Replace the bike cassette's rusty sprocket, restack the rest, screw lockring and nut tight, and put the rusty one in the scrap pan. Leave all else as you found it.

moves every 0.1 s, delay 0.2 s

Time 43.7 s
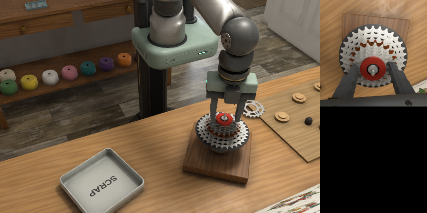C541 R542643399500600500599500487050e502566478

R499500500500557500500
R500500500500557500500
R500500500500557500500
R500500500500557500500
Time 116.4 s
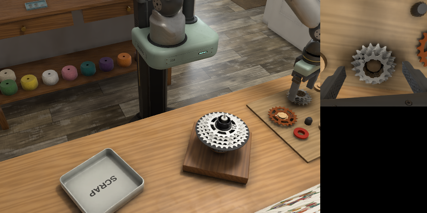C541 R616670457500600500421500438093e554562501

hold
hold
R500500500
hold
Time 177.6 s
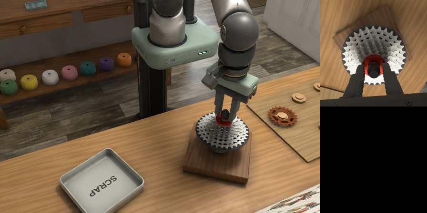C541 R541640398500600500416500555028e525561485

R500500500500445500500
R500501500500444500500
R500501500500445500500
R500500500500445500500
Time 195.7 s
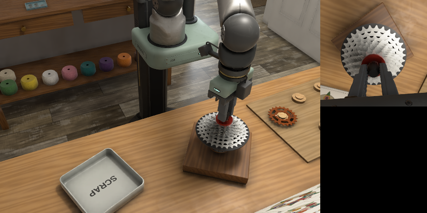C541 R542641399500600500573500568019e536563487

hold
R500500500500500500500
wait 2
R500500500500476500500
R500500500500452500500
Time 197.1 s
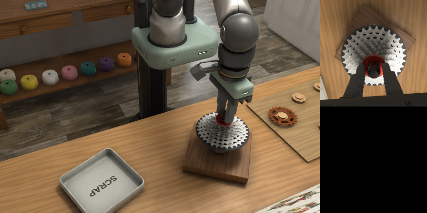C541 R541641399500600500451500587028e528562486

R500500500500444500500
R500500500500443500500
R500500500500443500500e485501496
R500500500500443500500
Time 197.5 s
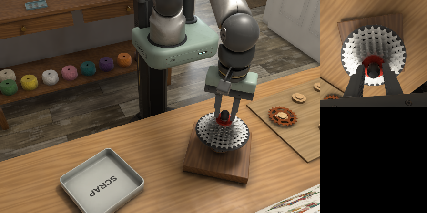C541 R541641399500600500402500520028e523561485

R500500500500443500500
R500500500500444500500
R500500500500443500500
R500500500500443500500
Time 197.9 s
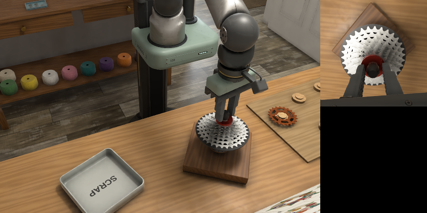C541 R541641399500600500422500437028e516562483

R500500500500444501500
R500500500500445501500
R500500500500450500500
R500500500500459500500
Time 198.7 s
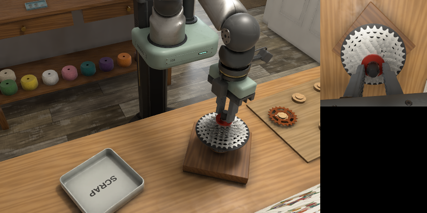C541 R541641399500600500557500418028e508564481

hold
hold
hold
R500500499500524500500
R500500499500549500500
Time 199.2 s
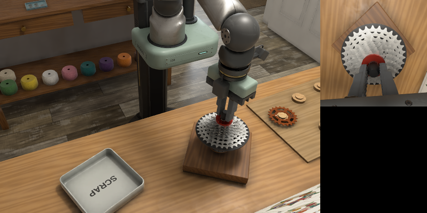C541 R541641399500600500563500423019e508564481

R500500499500557500500
R500500499500558500500
R500500499500558500500
R500500499500558500500
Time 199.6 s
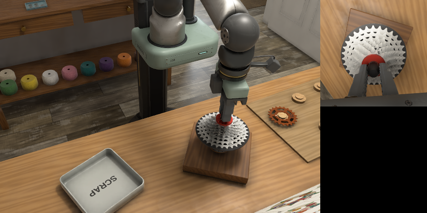C541 R541641399500600500500500400019e511563482

R500500499499558500500
R500500499499559500500
R500500499500559500500e509499502
R500500499500558500500
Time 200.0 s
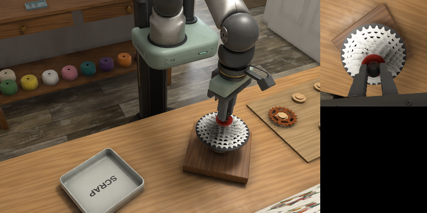C541 R541641399500600500423500436019e517562483

R500500499500558500500
R500500499500558500500
R500500499500558501500
R500500499500558501500
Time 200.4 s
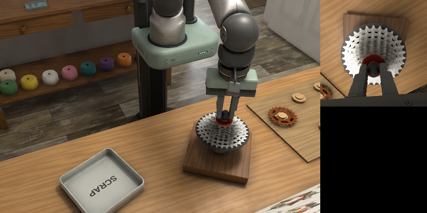C541 R541641399500600500402500519019e521561484

R499500499500558500500
R499500499500558500500
R499500499500558501500
R500500499500557500500
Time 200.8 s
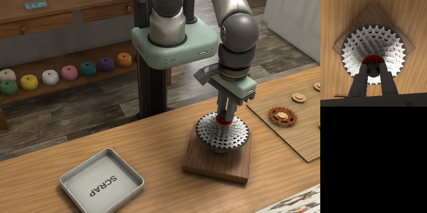C541 R541641399500600500452500588019e527562486

R501500500500551500500
R501500499499543500500
R500500499499531500500
R500500499500521500500
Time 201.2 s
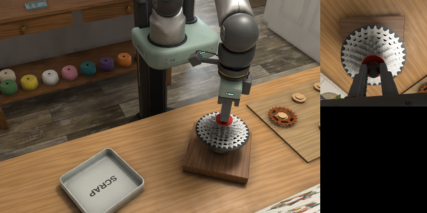C541 R541641399500600500528500596019e532563486

R500500499500511500500
hold
hold
R499500499500501500510
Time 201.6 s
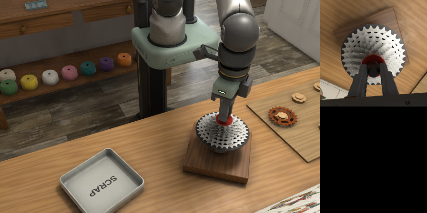C541 R541641399500600500552500586020e534563487

R499500499500501500508
hold
hold
hold
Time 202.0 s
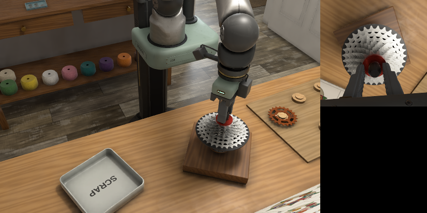C541 R541641398500600500552500585028e534563487

hold
R500491501500493500500
R501482501500486500500
R507476504500478500500
R515478509500471500500
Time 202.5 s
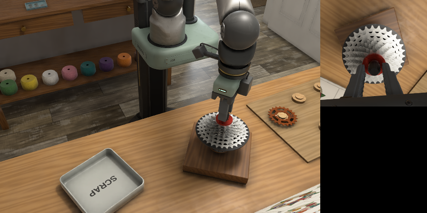C541 R541638399500600500546500589028e534563487

R526491517500469500500
R536505524500469500540
R543513528500469501540
R544515529500469500540
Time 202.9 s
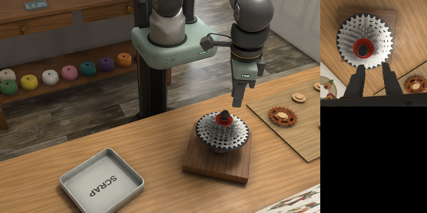C541 R548631403500600500511500599028e533559491

R545516529500469500540
R544516529500468500533
R545516530500468500500
R544517529500469500500
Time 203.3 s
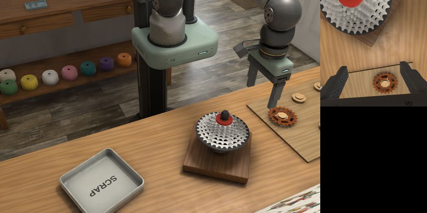C541 R569639417500600500458500591099e537555498

R541522527501470500500
R537529524501469500500
R529538519500469500500
R519541513500469499500
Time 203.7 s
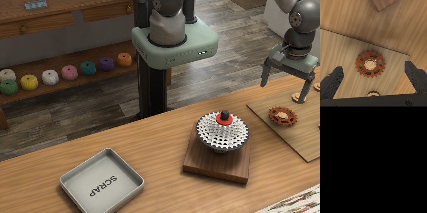C541 R588648429500600500420500560101e543556501

R510534506500469499500
R503523502500471500500e497508487
R500512501500482500500
hold
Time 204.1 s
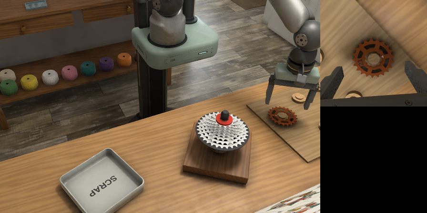C541 R596663434500600500401500517101e547560497

hold
hold
R500500500
hold
hold
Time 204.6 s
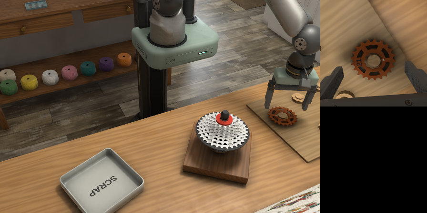C541 R596665435500600500400500506101e545561495

hold
R500506500
R500512500
R500516500
R500516500
R500513500
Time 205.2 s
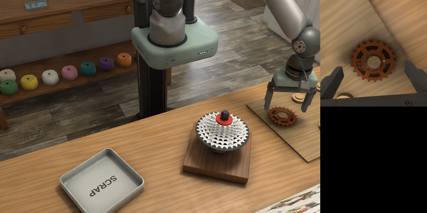C541 R596668435500600500400500507101e546562494

R500509500
hold
R500501500
hold
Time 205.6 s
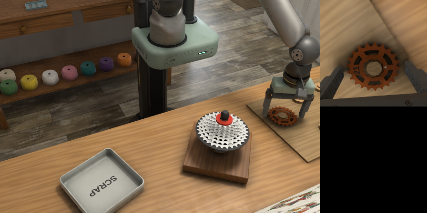C541 R596674434500600500400500507101e547565492

hold
R500500500500500500460
R500500500500500500460
R500500500500500500460
R500500500500500500490
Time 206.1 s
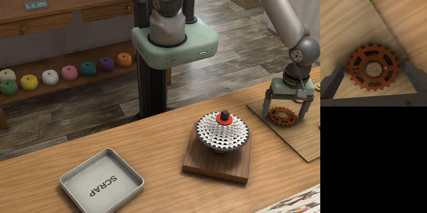C541 R596674434500600500400500507087e548565492

R500500500500500500490
R500500500500500500490
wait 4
R500491500
R500481500
R500467500
R500456500
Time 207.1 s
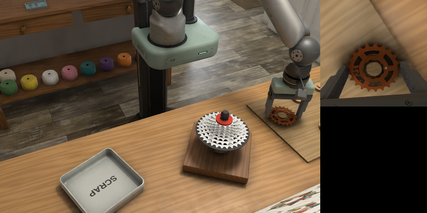C541 R596673434500600500400500507085e547564493

R500448500
R500446500
R501447500
R500451500
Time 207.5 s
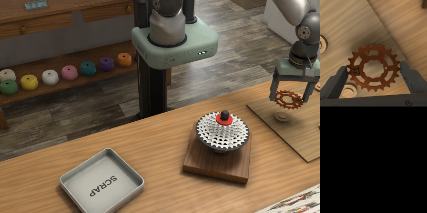C541 R596654435500600500400500507085e543558498

R500463500
R500476500
R500489500
hold
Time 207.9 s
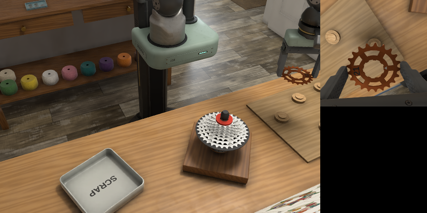C541 R596633435500600500400500507085e540553503

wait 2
R500500500
B500499500
B500491500
B500476500
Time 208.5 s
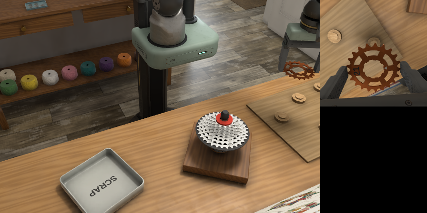C541 R596631435500600500400500507085e540553503

B500461500
B500451500
B500448500
B500451500
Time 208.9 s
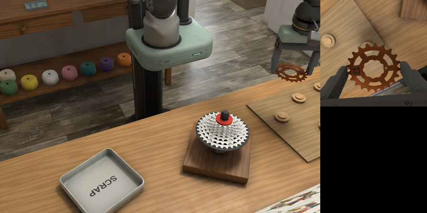C541 R587631431500600500400500507085e531553500

B500461500
B500476500
hold
hold
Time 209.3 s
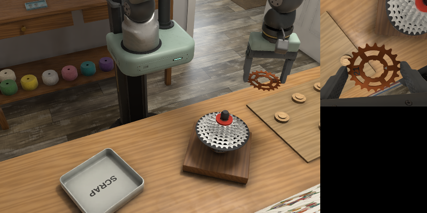C541 R567631422500600500400500507085e512553491

R497493499 B500500500
R490486495
R475488487
R463497482
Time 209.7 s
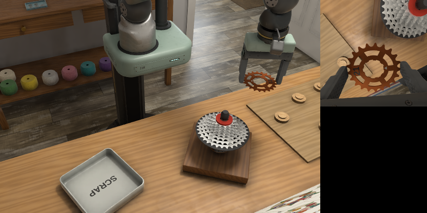C541 R566630421500600500400500506085e510553490

R454504478
R452509477
R453513476
R452514476500499501500
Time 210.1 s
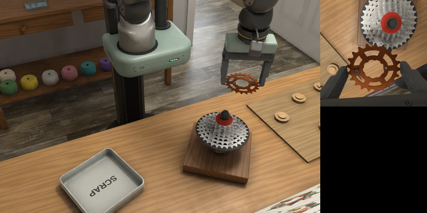C541 R550627414500600500400500507085e503551489

R451513476
R451513477
R451513477
R452513476
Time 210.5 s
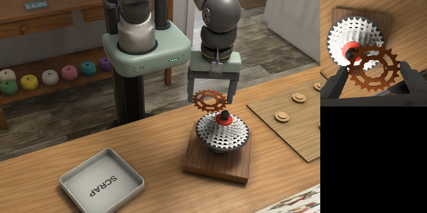C541 R529633403500600500400500506085e496552484

R452512476
R452513477
R452513477
R452513476
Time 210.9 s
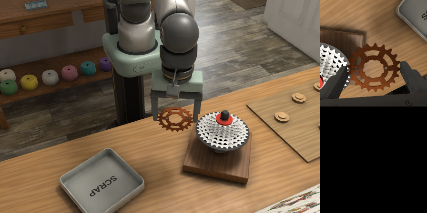C541 R507639392500600500400500505085e490555477

R452513476
R452514477
R453518477
R456524478499499500500
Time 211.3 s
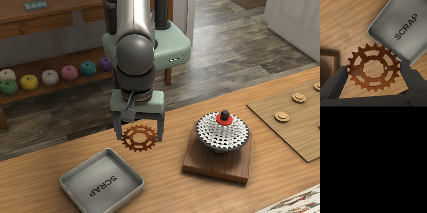C541 R486645382500600500400500506085e482562469

R465532483
R475536488
R486532493
R495523497500500500500
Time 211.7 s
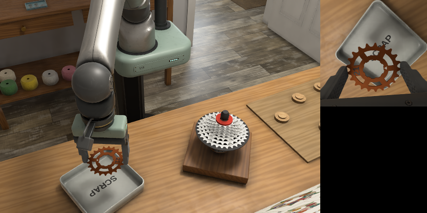C541 R467656373500600500400500505085e473572460

R500511500
R500503500
hold
hold
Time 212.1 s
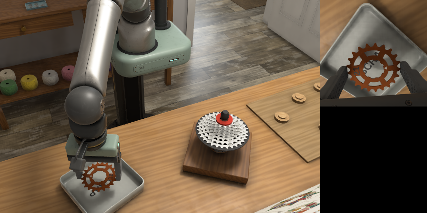C541 R463666371500600500400500505085e472578456

R500507500
R500516499
R500521499
R500521500
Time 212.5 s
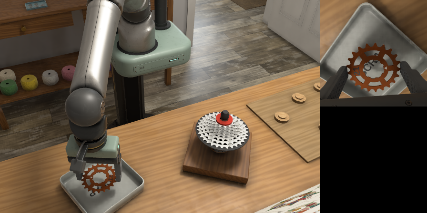C541 R463668371500600500400500505085e472578456

R500517501
R500511500
R500504500
R500501500500500500510
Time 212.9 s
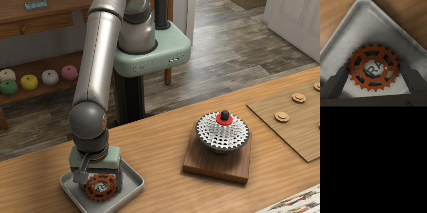C541 R463677371500600500400500505085e471582454

R500500500500500500506
hold
hold
hold
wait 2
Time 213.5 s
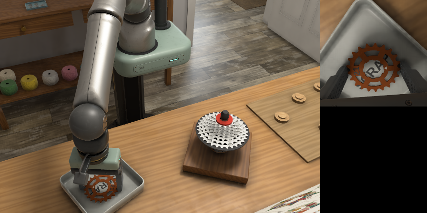C541 R463677371500600500400500505086e471582453

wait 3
R500493500
R500484500
R500475500
R500469501
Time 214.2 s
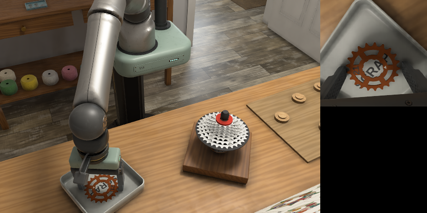C541 R463676371500600500400500505091e471582454

R500461504
R500455508
R501455516
R502458523500500500518
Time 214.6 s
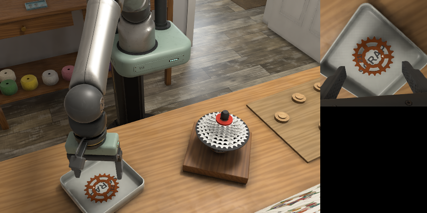C541 R463662371500600500400500505091e472576457

R502463528
R502470529
R501479524
R501487515
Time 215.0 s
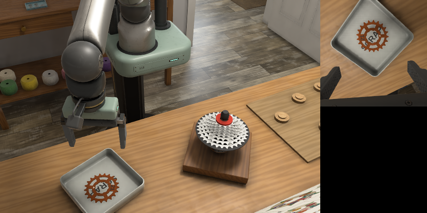C541 R464644381500600499400500505109e473563468

R500494507
hold
hold
hold
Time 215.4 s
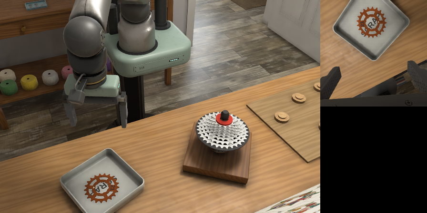C541 R464637388500600499400500505109e473556476

hold
hold
hold
hold
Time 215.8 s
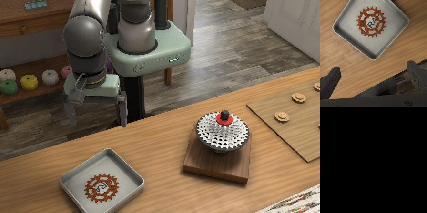C541 R464637388500600500400500505109e473556476

hold
hold
hold
hold
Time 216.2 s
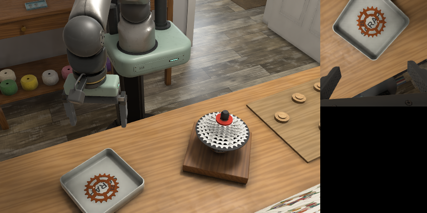C541 R464637388500600500400500505109e473556476

done
